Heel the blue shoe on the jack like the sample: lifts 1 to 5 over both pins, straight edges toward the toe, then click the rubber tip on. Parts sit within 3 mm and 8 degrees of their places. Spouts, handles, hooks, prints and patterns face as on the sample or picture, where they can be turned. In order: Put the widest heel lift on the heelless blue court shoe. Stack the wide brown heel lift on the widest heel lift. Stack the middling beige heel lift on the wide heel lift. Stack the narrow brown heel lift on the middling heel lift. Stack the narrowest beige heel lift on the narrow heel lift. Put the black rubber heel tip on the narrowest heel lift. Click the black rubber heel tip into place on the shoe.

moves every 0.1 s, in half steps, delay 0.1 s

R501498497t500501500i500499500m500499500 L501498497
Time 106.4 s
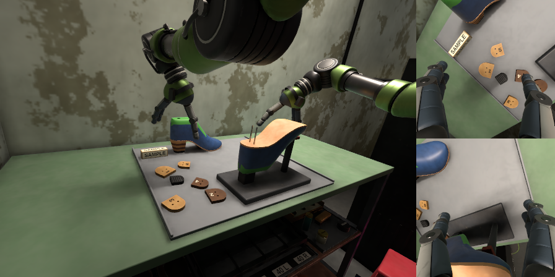C519 R573543426477596516596519521126t500425646i512574647m488574647e633501340 L482542399491597524591518462126t500575645i512426647m488426647e514483316

R501492497t500509500i500491500m500491500
R501482497503498501500t500512500i500488500m500488500
R500464500515492502500t500511500i500489500m500489500
R498448501535484507500t500510499i500490499m500490499
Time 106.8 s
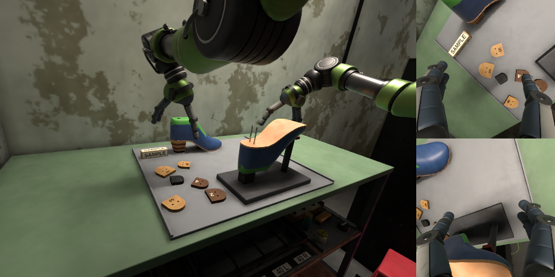C519 R573541426477596516596519522112t500435646i512564647m488564647e633501340 L482542399491597524591518462126t500575645i512426647m488426647e513482316

R496442500555474509500t500511500i500489500m500489500
R495446499568466508500t500511500i500489500m500489500
R493454500574460503500t500512500i500488500m500488500
R493462500576454494500t500511500i500489500m500489500
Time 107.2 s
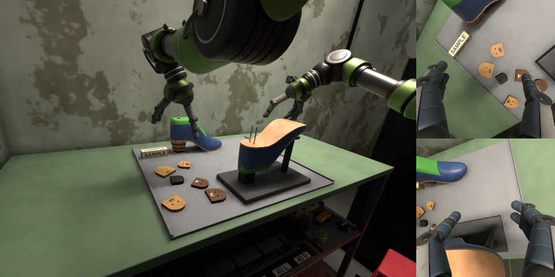C519 R572531427468585542590513542087t500447646i512551647m488551647e635504333 L482542399491597524591518462126t500575645i512426647m488426647e513482316

R491466501574450484500t500506500i500496500m500496500
R489466502572448476500i500498500m500498500
R488466503566446466500t500505500i500496500m500496500
R485464502559444455500t500514498i500489499m500489499
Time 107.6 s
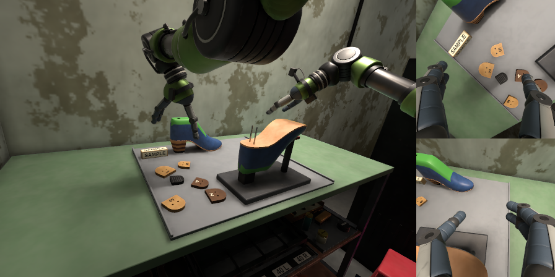C519 R570525428460565564573480566073t500455646i512544647m488544647e638506326 L482542399491597524591518462126t500575645i512426647m488426647e513482316

R482462501553442448500t500504500i500497500m500497500
R481464500547442442500t500497500i500501500m500501500
R476466495543442439500
R473468493542442438500i500503500m500503500
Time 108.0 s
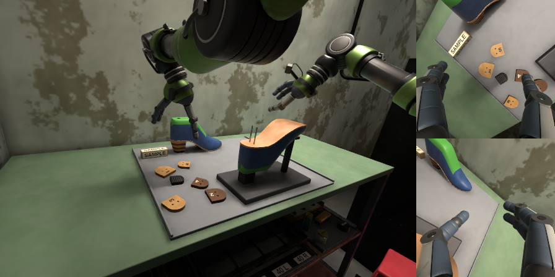C519 R567520429456558569541445573061t500461645i512539647m488539647e635505329 L482542399491597524591518462126t500575645i512426647m488426647e513482316

R470476485542442438500
R469484479543442439500
R470492474541442440500
R471498471542442442500
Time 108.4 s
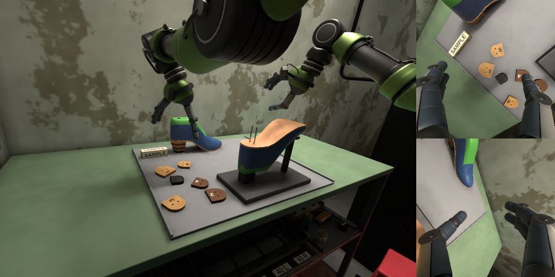C519 R562516427453557567491421561068t500457646i512542647m488542647e629503332 L482543399491597524591518462126t500575645i512426647m488426647e513482316

R474506469542442442500
R476512468544442441500
R479516468544442441500
R481518467543442439500
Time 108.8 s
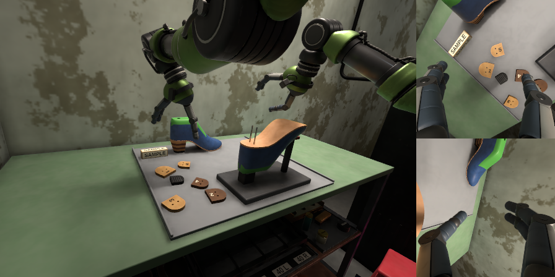C519 R556517422450557565441422523068t500457646i512542647m488542647e627503329 L482543398491597524591518462126t500575645i512426647m488426647e513482316

R483520468539442440500
R484520470532440437500
R486520473521440434500
R486522476510442431500
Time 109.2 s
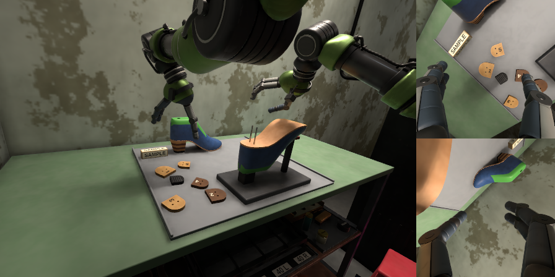C519 R553520416449563559416449482068t500457646i512542647m488542647e626504324 L482542398491597524591518462126t500575645i512426647m488426647e513482316

R487520478497444432500
R487520482483448433500
R490518483474454436500
R488518484466458439500
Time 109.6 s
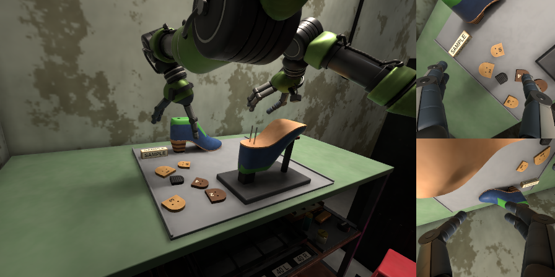C519 R551525413462583542413483454068t500457646i512542647m488542647e621502327 L482542399491597524591518462126t500575645i512426647m488426647e513482317

R491520485462462444500
R491524485458466448500
R492528486462472455500
R492534486467478464500
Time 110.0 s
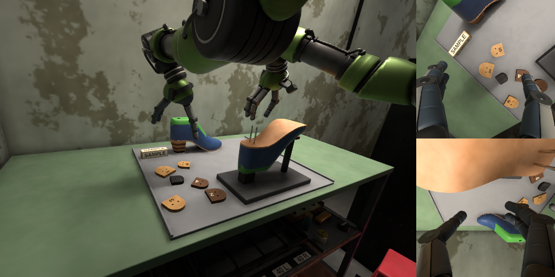C519 R549529410486598514422499437068t500457646i512542647m488542647e609496336 L481543399491597524591518462126t500575645i512426647m488426647e513482316

R496534489477486477500
R498526492486492488500
R501516495
hold
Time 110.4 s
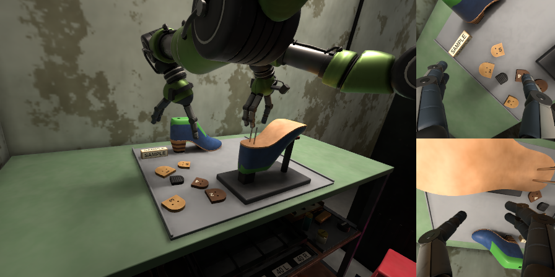C519 R548534408500600501428500431068t500457646i512542647m488542647e603490341 L481543399491597524591518462126t500575645i512426647m488426647e514483316

R503502498
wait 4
R503498498
hold
hold
R503498498
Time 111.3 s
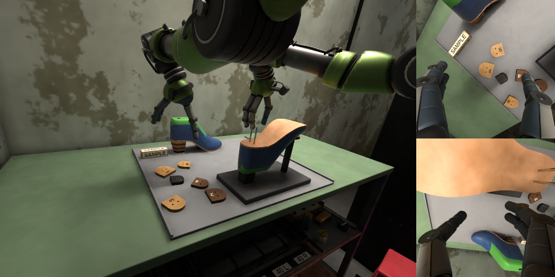C519 R548535408500600500428500431068t500457646i512542647m488542647e603490341 L481542398491597524591518462126t500575645i512426647m488426647e513483316

B503504504
B510513516
B519525531
L490504499 B526536543
